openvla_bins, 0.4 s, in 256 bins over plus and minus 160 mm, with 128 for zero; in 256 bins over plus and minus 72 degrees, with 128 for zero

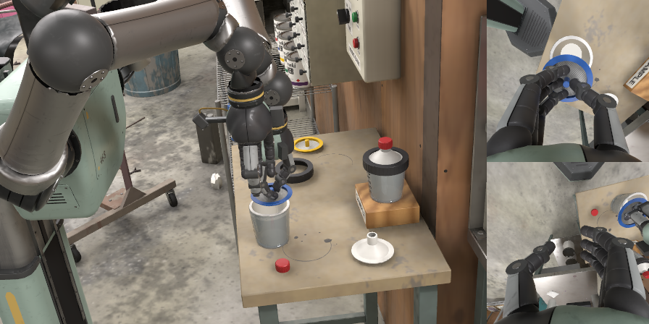R 24 28 1137, 12 87 48, 8 -49 87, 40, tips 0 -30 144, 23 28 146, 0 28 146, -23 28 146. L 61 52 1384, 2 83 56, 90 -25 35, 8, tips 0 11 145, 23 -6 145, 0 -14 147, -23 -5 146. Base. Camera 868, -12 -87 -48

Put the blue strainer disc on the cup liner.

128 128 128 128 128 128 81 128 128 128 128 128 128 128 128 128 128 128 128 125 132 152 127 126 131 0 128 128 128 128 128 128 128 128 128 128 128 128 128 128 128
